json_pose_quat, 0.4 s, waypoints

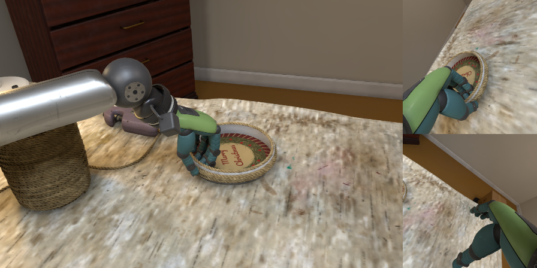R 624 -219 204, 0 0 -100, 100 0 0, 96, tips 15 -12 123, 21 106 124, 4 106 125, -13 107 122, -28 104 102. L 590 93 24, 1 -1 -100, -82 58 -1, 6, tips 15 -33 124, 21 -55 125, 4 -53 124, -12 -52 122, -28 -54 109. Camera 117 -152 454, 74 38 -56, 42 -90 -5
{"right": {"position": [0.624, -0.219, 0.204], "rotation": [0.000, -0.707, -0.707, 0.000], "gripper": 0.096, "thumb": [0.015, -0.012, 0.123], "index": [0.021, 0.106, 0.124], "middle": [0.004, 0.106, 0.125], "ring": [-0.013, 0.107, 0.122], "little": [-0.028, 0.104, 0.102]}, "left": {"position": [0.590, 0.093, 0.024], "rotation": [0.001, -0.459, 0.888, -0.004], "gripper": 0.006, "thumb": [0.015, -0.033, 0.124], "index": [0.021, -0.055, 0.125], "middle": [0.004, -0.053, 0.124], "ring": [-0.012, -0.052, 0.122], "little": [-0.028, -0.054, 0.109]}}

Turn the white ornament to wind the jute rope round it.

{"right": {"position": [0.625, -0.219, 0.204]}, "left": {"position": [0.550, 0.055, 0.022], "rotation": [-0.002, -0.691, 0.723, -0.003], "gripper": 0.000, "thumb": [0.016, -0.047, 0.120], "index": [0.021, -0.047, 0.122], "middle": [0.004, -0.052, 0.123], "ring": [-0.012, -0.051, 0.122], "little": [-0.027, -0.054, 0.109]}}
